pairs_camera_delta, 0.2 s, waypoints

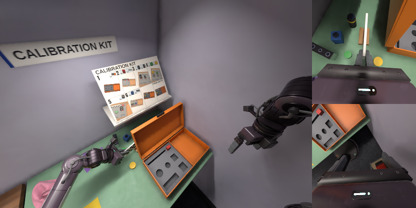R 370 184 434, 0 78 63, 99 -9 12, 110. L -194 304 663, 45 25 86, 74 42 -52, 7. Base. Head -9 39. Camera 740, 0 -78 -63

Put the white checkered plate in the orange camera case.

R: position x=+0 y=+0 z=+0 rotation rx=+0.1 ry=+0.0 rz=+0.0 | L: position x=-20 y=+7 z=-25 rotation rx=-0.1 ry=+0.7 rz=+0.1 grip=-7 | base forward=+0 left=+0 turn_left=+0.0
